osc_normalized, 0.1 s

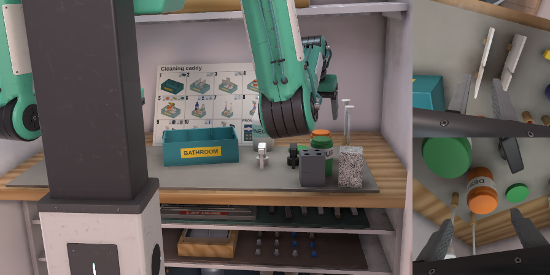R 501 -411 961, 40 -15 -90, 32 95 -1, 80. L 401 126 939, 0 0 -100, -5 100 0, 28. Base. Camera -858 -316 1287, 95 16 -28, 15 -99 -5

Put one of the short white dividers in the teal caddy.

[0.000, 0.000, 0.000, 0.000, 0.000, 0.000, -0.45, 0.000, 0.004, -0.055, 0.001, 0.001, -0.021, 0.48, 0.000, 0.000, 0.000]
